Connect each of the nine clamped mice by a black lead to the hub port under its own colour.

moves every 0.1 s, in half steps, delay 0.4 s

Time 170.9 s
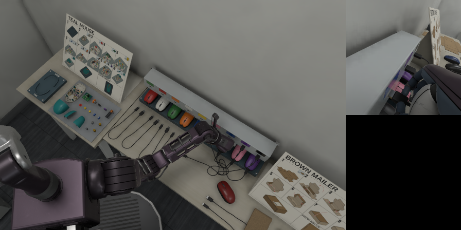C564 R567790359520592535584502446005t514526590i515550592m505536554r492534549l484530549e482764320

hold
hold
hold
hold
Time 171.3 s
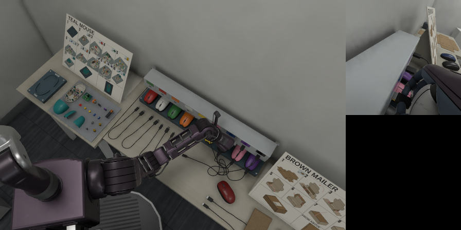C564 R568790360522592534581502442005t513526590i515550592m505536554r492534549l484530549e482762323

R499498504500502500500
R500498506
R501498508500504500500
hold
R503500508
R503500508500502500500
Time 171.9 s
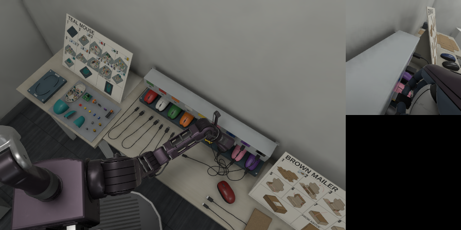C564 R568790360522592534581502441005t513526590i515550592m505536554r492534549l484530549e482762324

hold
hold
hold
R501500508499502498500
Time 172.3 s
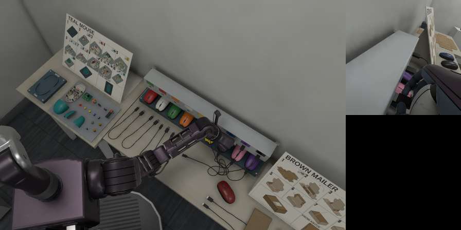C564 R568789361522592533580502440005t513526590i515550592m505536554r492534549l484530549e482762325

hold
R501500508500504500500
R501500508
R501500508500504500500
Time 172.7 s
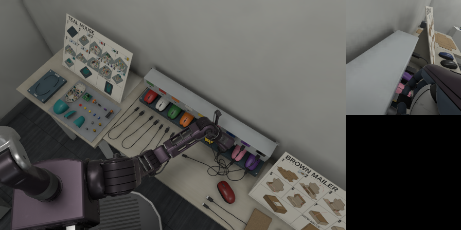C564 R569789361523592533579502439005t512526590i515550592m505536554r492534549l484530549e483762325

hold
hold
hold
R499500504t501505498i501494497l500500501
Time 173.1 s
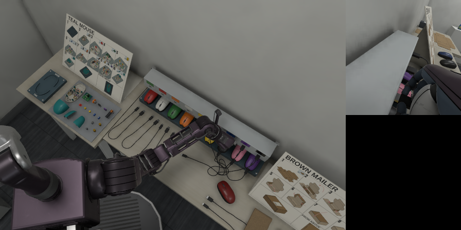C564 R569790361523592533578502437005t513526590i515550592m505536554r492534549l484530549e483761326

R498500501t501500500i500499500l500501500
Rt500498500i500502500l501500500
R497500499t500495500i500504500l501500500
R494498494498498501500t500494501i500505499
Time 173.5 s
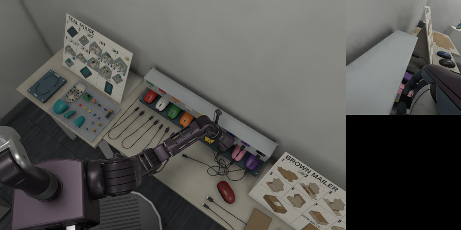C564 R569790362524592532577502437005t512526590i515551592m505536554r492534549l484530549e483761326

R489498487499496498500t500496500
R485498482499494498500t501500500i499503500m500500504r500500502l499501500
R485500480499494498500m500500505l499502501
R485500482499494498500m500500505r500501504
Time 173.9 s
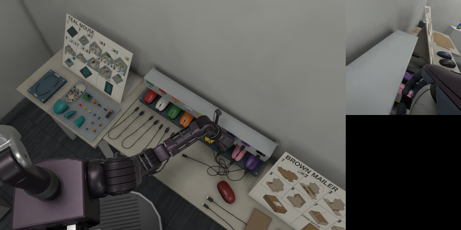C564 R569790362524592532577502437008t512524590i515553592m505536554r492534549l484530549e482761326

R486500484t501500500m500500505r500500503
R490498489499498498500r500500504l500501500
Rr500500502l500501500
Rr500500502
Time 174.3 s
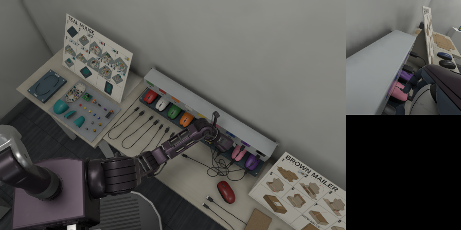C564 R567790359524592532579501439012t513521590i514557591m505536557r492534551l483531549e480763323

Rm500501501
hold
hold
hold
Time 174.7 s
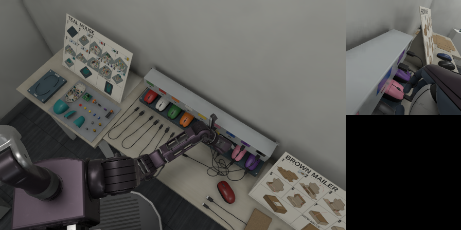C564 R565790357524591533581500441012t514521590i514557591m505536561r492534555l482532550e478764321

hold
hold
hold
R497500499
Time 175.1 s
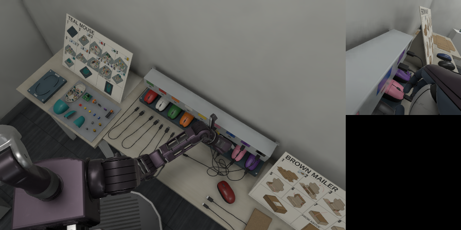C564 R565790357524591533581500441013t514521590i514557591m505537562r492534555l482533550e478764321

hold
hold
hold
hold
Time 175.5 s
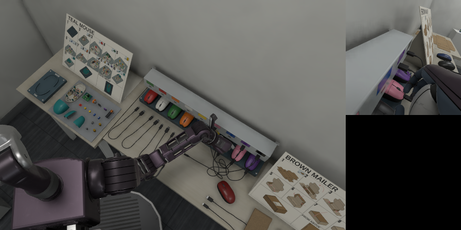C564 R565790357524591533581500441013t514521590i514557591m505537562r492534555l482533550e478764321

hold
hold
hold
hold
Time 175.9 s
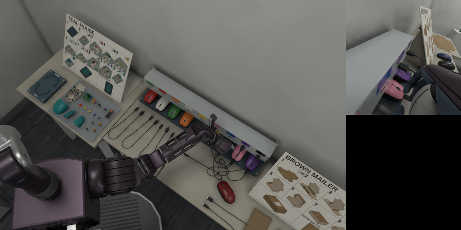C564 R565790357524591533581500441013t514521590i514557591m505537562r492534555l482533550e478764321

hold
R492508490498492501500t501505500i501495500
R485520482496486501500
R481532475493482505500
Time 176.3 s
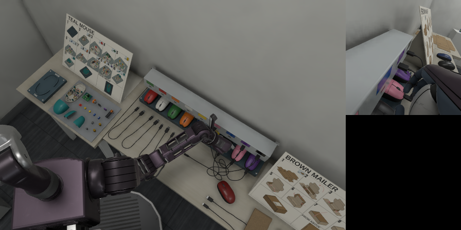C564 R565790357524591533581500441013t514521590i514557591m505537562r492534555l482533550e478764321

R480538479493480505500i500498500
R482544485491480505500t500498500
R483548489491480505500t500500499i500496498m500500498r500500498l500500499
R487542494493484505500t500498500i500499500m500499500r499500500l500500501
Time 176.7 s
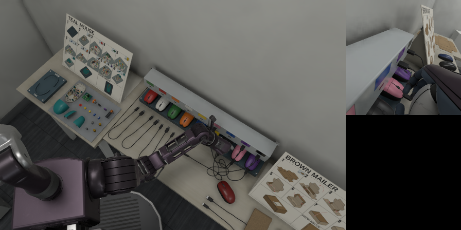C564 R564791355522592532583500444008t514524590i515554592m505537562r492534555l482533550e477765318

R490532495494488502500t500502499i500497499m500500499r500500499l500500499
R492518496496492501500t500500501i500500501m500500501r500500501l500500501
Rt500503499i500497499m500500499r500500499l500500499
Rt500501501i500502501m500500501r500500501l500500501
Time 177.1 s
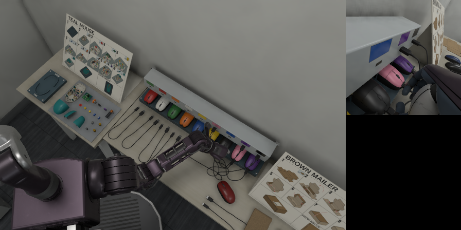C564 R561800352515594530589500455007t515525590i515552591m505537562r492534555l482533550e476767312

hold
hold
hold
hold
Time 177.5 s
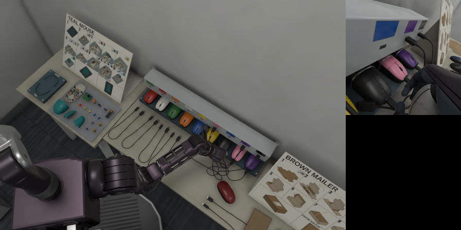C564 R559804351512595528592500461004t515526590i515550591m505536561r492534555l482533550e476767309

R500498500
hold
hold
R498498501
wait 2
R494506508496498501500
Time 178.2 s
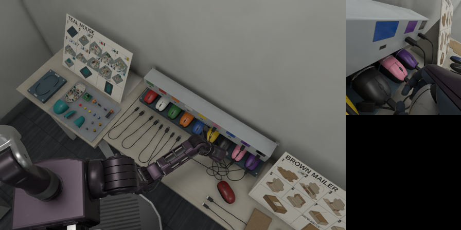C564 R560804351512595528592500461005t515527591i515552592m505536562r492534556l482533550e476767309

R493512515492494503500
R490518520489492504500
R492518520489492504500
R493518515
R495516510e509498501
R498514505
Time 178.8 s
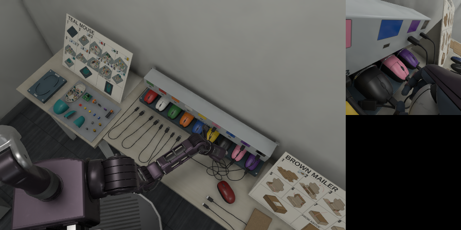C564 R559805352511596526593500462005t515527590i515552592m505536562r492534556l482533550e476767310

R499514503
R498510501
hold
hold
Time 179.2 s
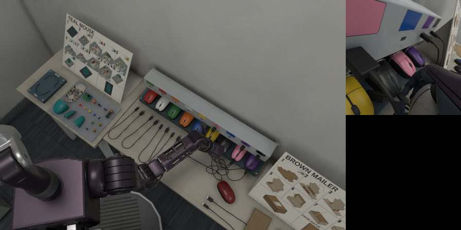C564 R558808355508597522594500465005t515527590i515552592m505536562r492534556l482533550e478767312

hold
hold
hold
hold
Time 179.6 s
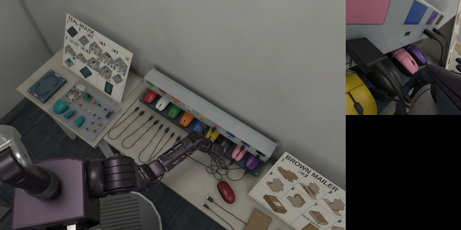C564 R558811356508597522594500465005t515527591i515552592m505536562r492534556l482533550e478767312

hold
Rt499500500
hold
hold
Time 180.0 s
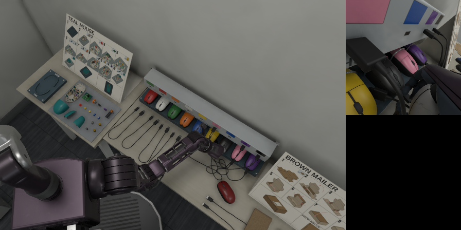C564 R558811356508597522594500465005t515527591i515552592m505536562r492534556l482533550e478767312

R496502501
R493506505
hold
hold
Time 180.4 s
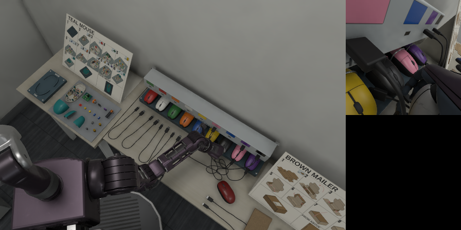C564 R558811356508597522594500465005t514527591i515552592m505536562r492534556l482533550e478767312

Rt501500500
hold
hold
hold
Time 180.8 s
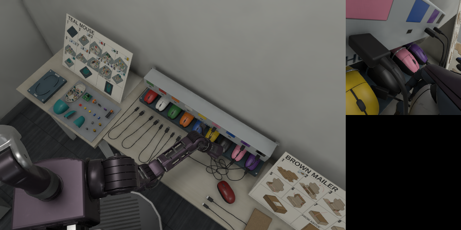C564 R557811356508597522594500465005t514527591i515552592m505536562r492534556l482533550e478767312

hold
hold
Rt499505500i500495500
hold
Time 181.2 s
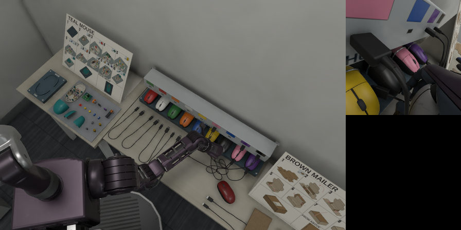C564 R557811356508597522594500465005t515527591i515552592m505536562r492534556l482533550e478767312

Rt500504500i501495500
Rt501503500i501495500
Ri501495499
Rt500503500i500495499
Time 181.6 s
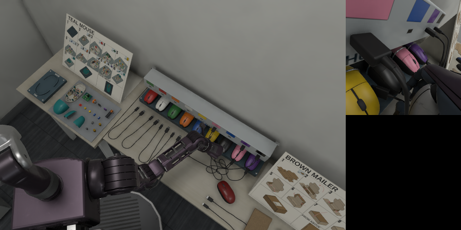C564 R557811356508597522594500465004t515527591i515551592m505536562r492534556l482533550e478767312

Rt500504500i501495499
Rt500504500
Rt500505499i501496498
Rt500506499
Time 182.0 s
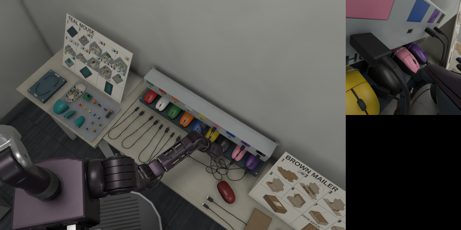C564 R557811356508597522594500465000t515532591i516545592m505536562r492534556l482533550e478767312

Rt500506498
Rt500506498
Rt501504497r500500499l500500499
Rt501506496i500494496m500500497r500500497l501500498
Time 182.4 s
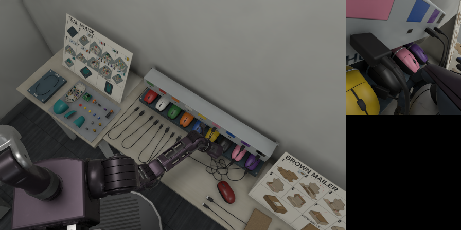C564 R557811356508597522594500465000t515534592i517542592m505536562r492534556l482533550e478767312

hold
Rl501500498
Rm500500497r500500498l500500498
Rr500500498l500500498
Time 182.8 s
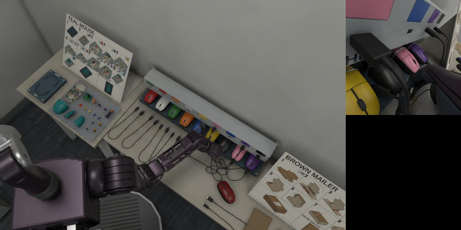C564 R557811356508597522594500465000t514535592i517543592m505536562r492534556l482533550e478767312

Rm500500497r500500498l500500498
Rm500500497r500500498l500500498
Rr500500498
Rr500501498l500501499
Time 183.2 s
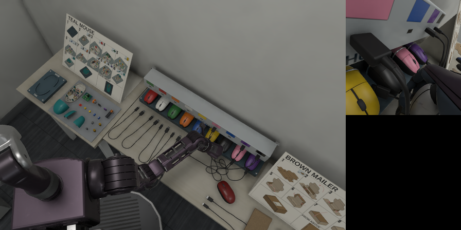C564 R557811356508597522594500465000t513535591i516543592m505537559r492534553l483533548e478767312

Rm500501499l500501499
hold
Rr499501499l500501499
hold
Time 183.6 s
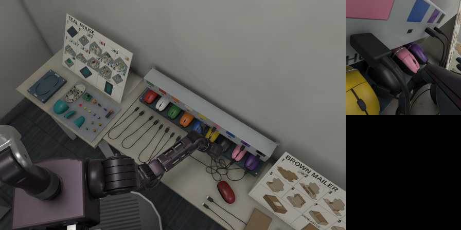C564 R557811356508597522594500465000t513535591i516543592m505537555r492534550l482533545e478767312

hold
hold
hold
hold
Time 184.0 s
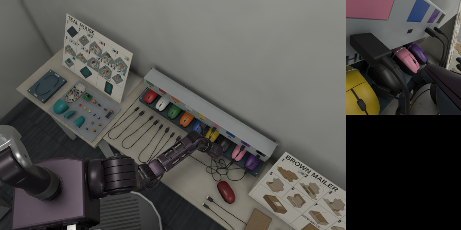C564 R557811356508597522594500465000t513535591i516543592m505538554r492535549l482534544e478767312

hold
hold
hold
hold
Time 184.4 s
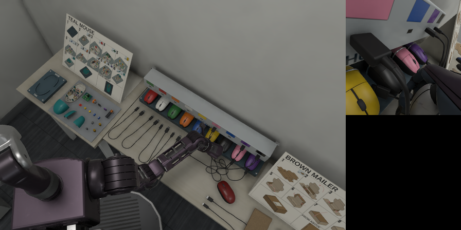C564 R557811356508597522594500465000t513535591i516543592m505538554r491535548l482534544e478767312

hold
hold
hold
hold
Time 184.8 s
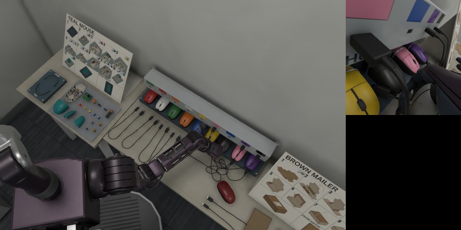C564 R557811356508597522594500465000t513535591i516543592m505538554r491535548l482534544e478767312

hold
hold
hold
hold
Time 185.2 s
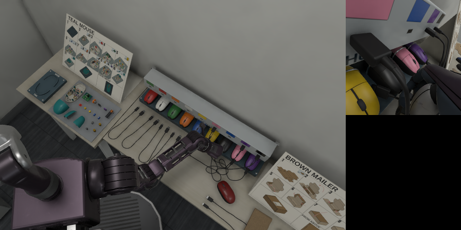C564 R557811356508597522594500465000t513535591i516543592m505538554r491535548l482534544e478767312

hold
hold
R497492497
R496486495
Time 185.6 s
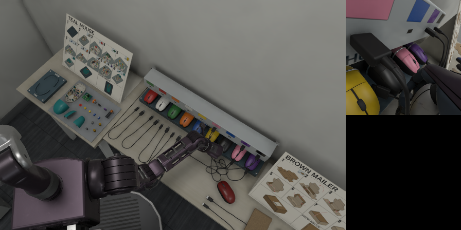C564 R557811356508597522594500465000t513535591i516543592m505538554r491535548l482534544e478767312

R497480492
R499478490
R499474485
R500470481
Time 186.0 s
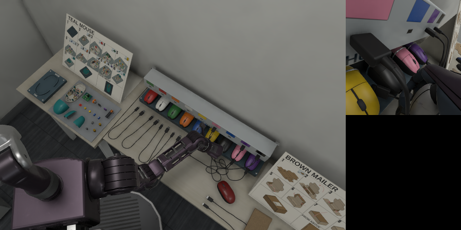C564 R557811356508597522594500465000t513535591i516543592m505538554r491535548l482534544e478767312

R501468478
R503466478502500499500
R502462476509500497500
R501460478515500495500
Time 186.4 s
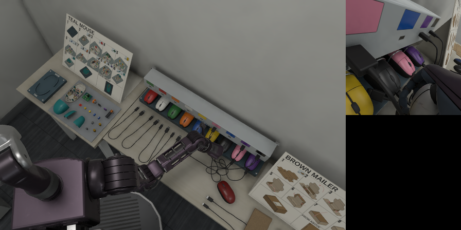C564 R557807354508597522594500465000t513535591i516543592m505538554r491535548l482534544e477767311

R500464481517500494500
R499470485513500495500t501503498i500497498r500500501
R497484492508500497500i500498498m500499502r500500502l501499502
Ri501498498m500499503r500499503
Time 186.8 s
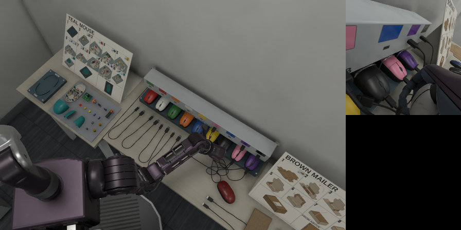C564 R558801350509597524594500465000t513535591i516543592m505538554r491535548l482534544e477767308

R498498501m500499503l500499502
Rr500500501l500500501
hold
R497504497498502501500t501501498i500499499
